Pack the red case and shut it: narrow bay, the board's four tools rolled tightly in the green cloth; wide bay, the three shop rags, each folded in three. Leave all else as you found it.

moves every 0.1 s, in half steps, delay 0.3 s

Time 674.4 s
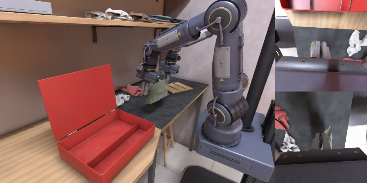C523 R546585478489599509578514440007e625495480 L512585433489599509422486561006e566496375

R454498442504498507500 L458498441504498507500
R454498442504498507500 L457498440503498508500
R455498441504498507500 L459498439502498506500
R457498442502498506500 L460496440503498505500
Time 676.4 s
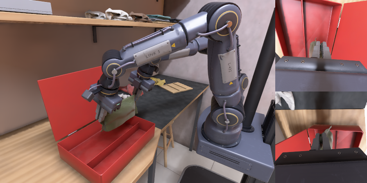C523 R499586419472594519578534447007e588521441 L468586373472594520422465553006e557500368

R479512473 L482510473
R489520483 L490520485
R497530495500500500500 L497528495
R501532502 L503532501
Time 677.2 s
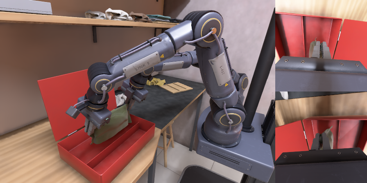C523 R492595411471593520577536447007e580537433 L461594364471594520423465553006e547505368

hold
hold
hold
R503498501
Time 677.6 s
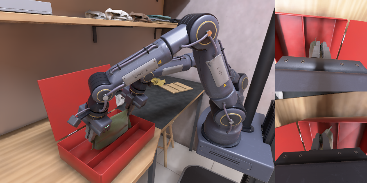C523 R492600411471593520577536447007e580537433 L460600365471594520423465553006e545507368

hold
R504498502 L506496501
R504498502 L507496503
hold
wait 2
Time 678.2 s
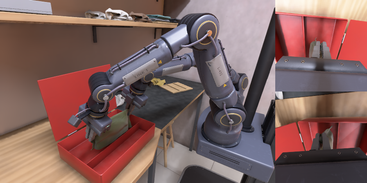C523 R492600411471593520577536447007e580537433 L461600365471594520423465553006e545507368

R504508499 L506506501
R506520498499500498500 L507518500
R508524497 L508524497499500498500
R509522496497500499500 L509522496
R514514493496500498500 L514514493498500497500
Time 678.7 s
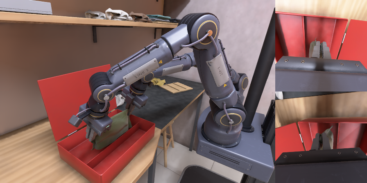C523 R492601411470593520577536447007e580537433 L461601365471594520423465553006e545507368

R521506488497500495500 L520506491497500495500
R524502486497500495500 L524502489497500495500
R526500485497500495500 L524500486497500495500
R525500483494500494500 L526498485497500495500
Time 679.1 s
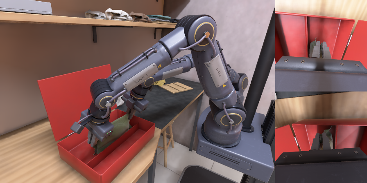C523 R494606410472594519578534447007e580537433 L463606364472594519422466553006e543508368

R525500483494500494500 L524498486496500493500
R524500486496500493500 L524500486496500493500
R526500485496500493500 L524500486494500492500
R524500486494500492500 L524498486494500492500
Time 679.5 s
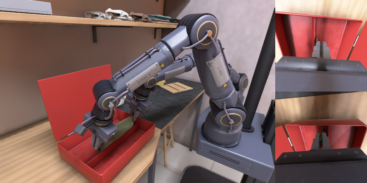C523 R499607407476596516579529446007e581536433 L467607361476596517421471554006e545507368

R524498486494500492500 L524498486494500492500
R523498487494500492500 L524498486496500493500
R524498486494500492500 L524498486494500492500
R524500486494500492500 L523498487494500492500
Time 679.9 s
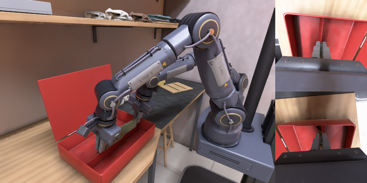C523 R503607404481597513580523445007e582534433 L471607358481597513419477555006e546506368

R521500488494500494500 L521498488496500493500
R514498493 L513498491497500495500
R508498497499500498500 L508496497499500498495
hold
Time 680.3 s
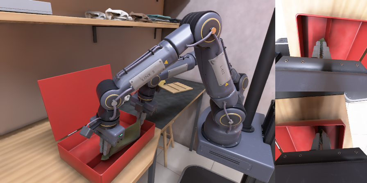C523 R507607401487599509581516444007e582534433 L476607355487599509418484555006e547506369

L503496501
hold
hold
hold
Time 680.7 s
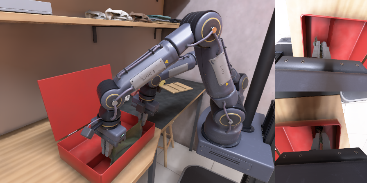C523 R509608400489599508582514444007e582533433 L477607354489599508418486556006e547505369

hold
hold
hold
hold
hold
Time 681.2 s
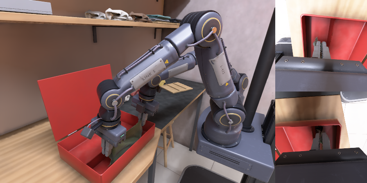C523 R509608400489599508582514444007e582533433 L477607354489599508418486556004e547505369

R503492501499500498500 L503492501499500498500
R503484501 L503484501
R504482502499500498500 L503480501498500497500
R504480499499500498500 L503480498
R504482499498500497500 L504482499498500497500
R503482501 L503482501
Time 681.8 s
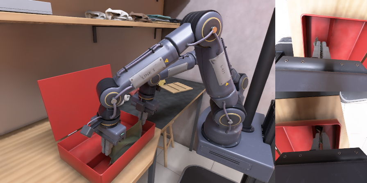C523 R509606400490599508582513444007e582533434 L478606354490599508418487556004e547505369

R504482502499500498500 L503480501498500497500
R503480501496500498500 L504480499
R504482499 L504482499496500498500
R503482501498500497500 L503482501
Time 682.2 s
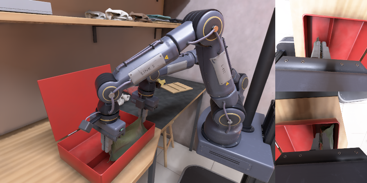C523 R509603400492599506582511444007e582533434 L478603354491599507418489556004e548505369

R504482499 L502480499498500497500
R504484502499500498500 L502482499
R503488501 L503488501
hold
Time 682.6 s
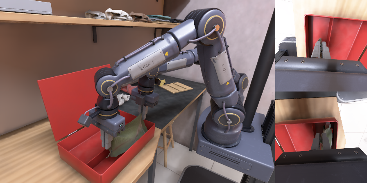C523 R509599400493600505582508444007e582533435 L478599353493600505418492556004e549504369

hold
hold
hold
R506498501
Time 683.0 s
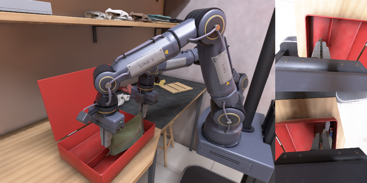C523 R509598400494600504582507444007e581534435 L478597353494600504418493556004e549504370

hold
hold
hold
R498494501501500502500 L500492500501500502500
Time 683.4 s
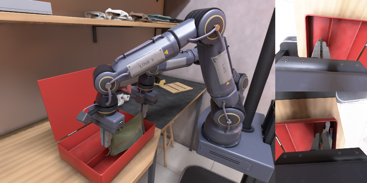C523 R509598400494600504582507444007e582533435 L478597353494600504418493556004e549504370

R494488499502500503500 L496488498502500503500
R494486499503500505500 L493486497503500505500
R496488498503500505500 L494486499
R494488499503500505500 L494486499503500505500
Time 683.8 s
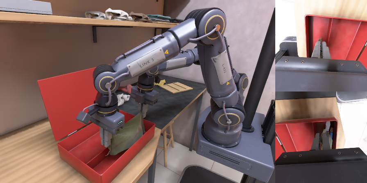C523 R509597400494600504582508444007e582533435 L478597353494600505418492556004e550504369

R494488499503500505500 L494486499503500505500
R496488498503500505500 L495486496503500505500
R496488498503500505500 L496486498503500505500
R494488499503500505500 L494488499503500505500
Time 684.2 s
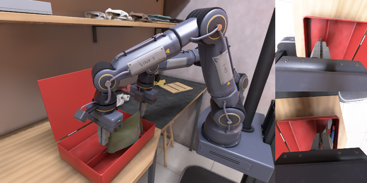C523 R507595399491599507582512444007e582535433 L476595353491599507418489556004e550503369

R494488499503500505500 L494488499503500505500
R497492499 L497490499
hold
hold
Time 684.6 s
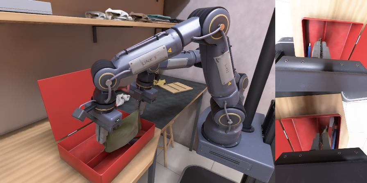C523 R505592399487599510582516444007e582536432 L474592352487599510419484556004e551503368

L503498501
hold
hold
hold
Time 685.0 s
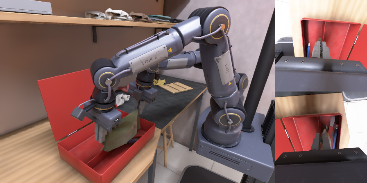C523 R505592398486599510581517445007e581537431 L473592352486598510419483556004e551503367

hold
hold
R502506496497500502500 L501506497
R500514493495500503500 L500514493
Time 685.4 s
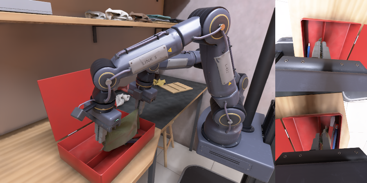C523 R505592398486599510581517445007e581537431 L473592352486598510419483556004e551503367

R499518491495500503500 L499520491
R499518491495500503500 L497518492
R499518491495500503500 L496518491
R496518491496500505500 L498518489
R495516489494500506500 L498516489
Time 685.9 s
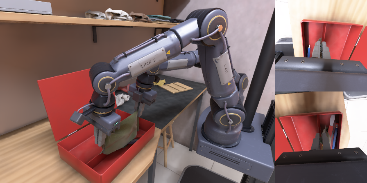C523 R504595397485599508581517444007e582536432 L473595351486599510419483556004e549504367

R497514488493500504500 L497514488
R494508487493500504500 L493510486
R492506484493500504500 L492504484
R489500481492500506500 L489500481
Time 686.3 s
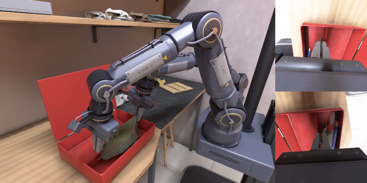C523 R503599395482598504581517444007e582536431 L472599349486599510419483556004e546506367

R488498479492500506500 L488498479
R488498479492500506500 L488498479
R487498477493500504500 L489498481
R487498477494500506500 L488496479
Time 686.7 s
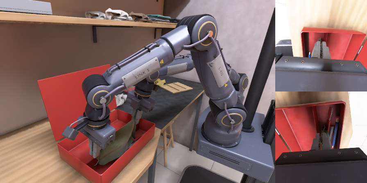C523 R501601391479598499580517443007e581538431 L469601345486598510419483556004e543508367

R488498479493500507500 L488496479
R488498479492500506500 L489498481
R488498479492500506500 L487498480
R488498479492500506500 L487496480
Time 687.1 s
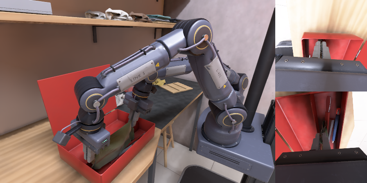C523 R497601386475597495580517442007e580542430 L466601341486598510419483556004e540511365

R488496479492500506500 L488498479
R488498479492500506500 L490498478
R488500479492500506500 L488498479
R487498477492500506500 L488496479
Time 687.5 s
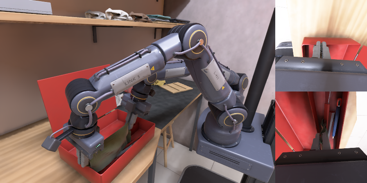C523 R494601382472595489579517441007e579545429 L463601336486599510419483556004e537514364

R489498481493500504500 L489496481
R497498488 L494498487
Re500508500
R504498502498500501500e501490502
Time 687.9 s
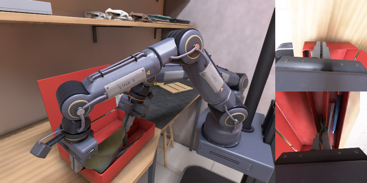C523 R491601377468593484578516440007e577552427 L460601332486599510419483556004e534518362

Re501494502
R506500501
hold
hold
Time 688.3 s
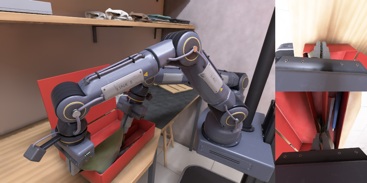C523 R490600375467593482578516439007e576556426 L459601330486598510419483556004e532519361

hold
hold
R504488502498500504500 L503486501
R504478502496500505500 L503476501
R506470501493500504500 L503470501
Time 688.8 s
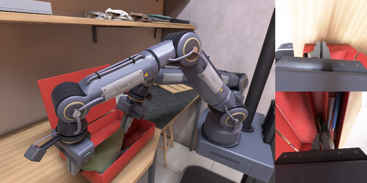C523 R490601375467593482578516439007e576556426 L459601330486598510419483556004e533519362

R506474501493500504500 L503472501
R504472502493500504500 L503472501
R504470502493500504500 L503470501
R504470502493500504500 L503470501
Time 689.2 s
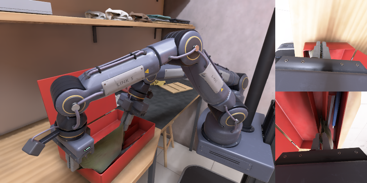C523 R490597375465591479578516439007e578548428 L459597330486598510419483556004e533518362

R504472502493500504500 L503472501
R503474501493500504500 L503472501
R503474501493500504500 L503474501
R506484501 L503482501
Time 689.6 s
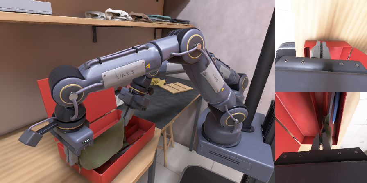C523 R490591375462589475577516438007e580541430 L459591330486599510419483556004e535517362

hold
hold
R503498501
hold
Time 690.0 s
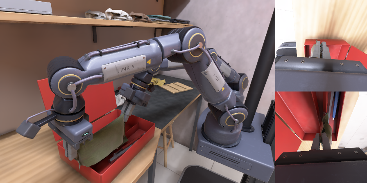C523 R490587376460587472577515438007e581536432 L459587330486598510419483556004e535516362

hold
hold
hold
R505482504 L505480504
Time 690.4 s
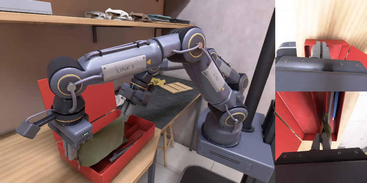C523 R490587375460587472577515438007e581537432 L459587330486598510419483556004e535516362

R507466507 L506464506
R509456506 L507456507
R510458508 L507458507
R509460511 L509460511
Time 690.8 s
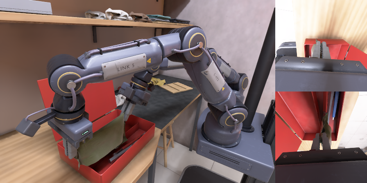C523 R490585376460587472577515438007e581536432 L459585330486598510419483556004e536516362

R513462515 L514462514
R520468525503500498500 L518470524
R525472534505500497500e511468524 L524474532
R530478540507500496500 L528478539
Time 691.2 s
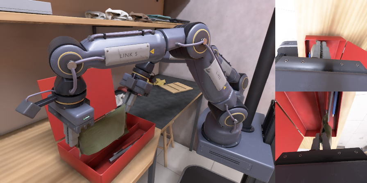C523 R491577377460587472577515438007e582533433 L460577332486598510419483556004e538513363

R533478545508500494500 L533478543
R533480545508500494500 L533480543
R533480545508500494500 L532480544
R534482547508500494500 L533480545
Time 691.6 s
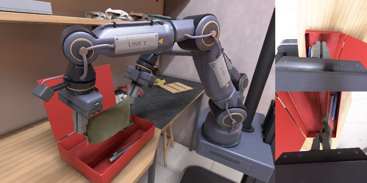C523 R496572384462589475577515438007e585526438 L465572339486598510419483556004e544508365

R536480546508500494500 L533480545
R535480544508500494500 L532480544
R530482540508500494500 L530482540
R519488528 L520488525
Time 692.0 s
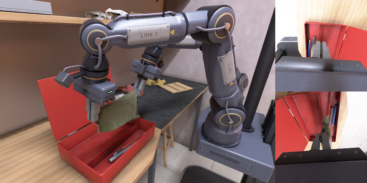C523 R501569393466592480578516439007e590518443 L471569347486598510419483556004e553502366

hold
hold
hold
R504498499
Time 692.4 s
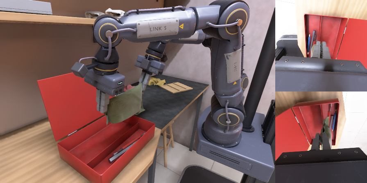C523 R507565401469594484578516440007e594513447 L476566355486598510419483556004e561499365

hold
hold
hold
hold
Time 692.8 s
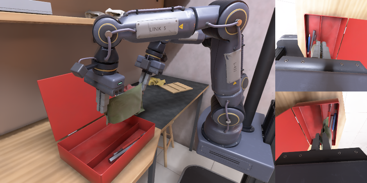C523 R507566401469594485578516440007e594513447 L476566355486599510419483556004e560499365

R525500537505500497500 L525500537
R547504574510502493500 L545502574
R560502592513502491500 L555500593498502501500
R559504588513502491500 L554500591
R555506589513502491500 L552504588
R557504592513502491500 L553504590502502499500
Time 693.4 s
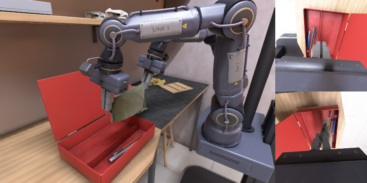C523 R511566408471595488578516440007e598509451 L480566362486599510419483556004e566498364

R559502591513502491500e539476544 L555502589
R559504591512502489500 L556502590500502500500
R557504589512502489500 L553502590
R557504589512502492500 L551502591500502500500
